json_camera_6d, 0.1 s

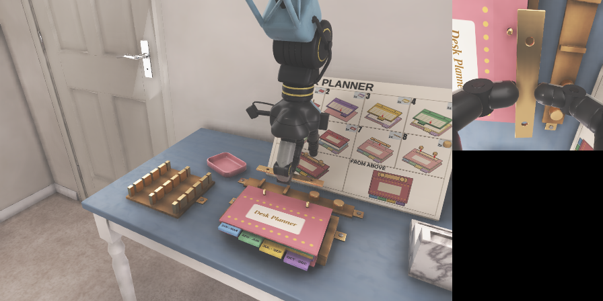R 142 53 646, 2 89 46, 44 -42 80, 14, tips 0 -21 158, 30 117 163, 0 17 161, -30 117 163. Base. Camera 450, -2 -89 -46
{"arm": {"position": [0.142, 0.053, 0.646], "rotation": [-0.899, -0.189, 0.394, 0.437, -0.420, 0.796], "gripper": 0.014, "thumb": [0.000, -0.021, 0.158], "index": [0.030, 0.117, 0.163], "middle": [0.000, 0.017, 0.161], "ring": [-0.030, 0.117, 0.163]}, "base": [0.000, 0.000, 0.000]}

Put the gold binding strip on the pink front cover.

{"arm": {"position": [0.144, 0.054, 0.644], "rotation": [-0.878, -0.207, 0.432, 0.478, -0.410, 0.777], "gripper": 0.010, "thumb": [0.000, -0.019, 0.157], "index": [0.030, 0.117, 0.163], "middle": [0.000, 0.014, 0.159], "ring": [-0.030, 0.117, 0.163]}, "base": [0.000, 0.000, 0.000]}
